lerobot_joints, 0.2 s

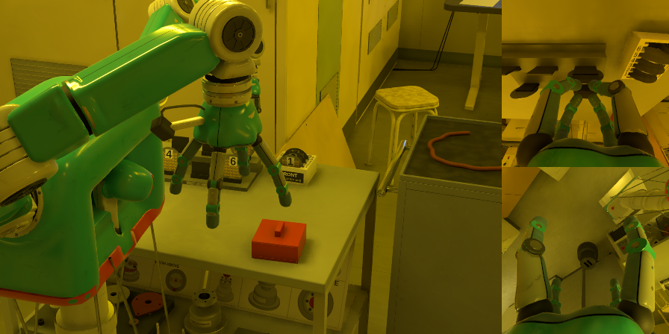R joints 123 73 -86 86 -57 111 132, 417 -311 1355, 0 0 -100, -1 100 0, 126, tips 0 -73 123, 72 0 123, 0 72 123, -72 0 123. L joints 42 119 -96 72 -33 70 -15, 139 736 1026, -1 -25 -97, 73 66 -18, 18, tips 0 16 123, 16 0 123, 0 -16 123, -16 0 123. Torso joints 530. Base. Camera 664 -1104 1777, -24 87 -42, 97 26 -1
{"right_j1.pos": 122.7, "right_j2.pos": 73.0, "right_j3.pos": -85.6, "right_j4.pos": 85.8, "right_j5.pos": -57.1, "right_j6.pos": 110.8, "right_j7.pos": 132.2, "right_grip.pos": 100, "right_thumb_x.pos": 0.0, "right_thumb_y.pos": -72.6, "right_thumb_z.pos": 123.2, "right_index_x.pos": 72.4, "right_index_y.pos": 0.0, "right_index_z.pos": 123.3, "right_middle_x.pos": 0.0, "right_middle_y.pos": 72.4, "right_middle_z.pos": 123.3, "right_ring_x.pos": -72.4, "right_ring_y.pos": 0.0, "right_ring_z.pos": 123.3, "left_j1.pos": 41.7, "left_j2.pos": 119.3, "left_j3.pos": -96.3, "left_j4.pos": 72.3, "left_j5.pos": -32.9, "left_j6.pos": 69.8, "left_j7.pos": -14.9, "left_grip.pos": 15, "left_thumb_x.pos": 0.0, "left_thumb_y.pos": 15.8, "left_thumb_z.pos": 123.2, "left_index_x.pos": 16.4, "left_index_y.pos": 0.0, "left_index_z.pos": 122.9, "left_middle_x.pos": 0.0, "left_middle_y.pos": -16.1, "left_middle_z.pos": 123.1, "left_ring_x.pos": -16.1, "left_ring_y.pos": 0.0, "left_ring_z.pos": 123.3, "t1.pos": 529.6, "forward.pos": 0.0, "left.pos": 0.0, "turn_left.pos": 0.0}

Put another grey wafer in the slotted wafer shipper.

{"right_j1.pos": 122.7, "right_j2.pos": 73.0, "right_j3.pos": -85.6, "right_j4.pos": 85.8, "right_j5.pos": -57.1, "right_j6.pos": 110.8, "right_j7.pos": 132.2, "right_grip.pos": 100, "right_thumb_x.pos": 0.0, "right_thumb_y.pos": -72.5, "right_thumb_z.pos": 123.2, "right_index_x.pos": 72.3, "right_index_y.pos": 0.0, "right_index_z.pos": 123.3, "right_middle_x.pos": 0.0, "right_middle_y.pos": 72.3, "right_middle_z.pos": 123.3, "right_ring_x.pos": -72.3, "right_ring_y.pos": 0.0, "right_ring_z.pos": 123.3, "left_j1.pos": 41.2, "left_j2.pos": 118.7, "left_j3.pos": -96.6, "left_j4.pos": 73.6, "left_j5.pos": -33.2, "left_j6.pos": 67.9, "left_j7.pos": -14.2, "left_grip.pos": 15, "left_thumb_x.pos": 0.0, "left_thumb_y.pos": 15.7, "left_thumb_z.pos": 123.5, "left_index_x.pos": 16.5, "left_index_y.pos": 0.0, "left_index_z.pos": 122.9, "left_middle_x.pos": 0.0, "left_middle_y.pos": -15.8, "left_middle_z.pos": 123.5, "left_ring_x.pos": -16.2, "left_ring_y.pos": 0.0, "left_ring_z.pos": 123.3, "t1.pos": 529.6, "forward.pos": 0.0, "left.pos": 0.0, "turn_left.pos": 0.0}
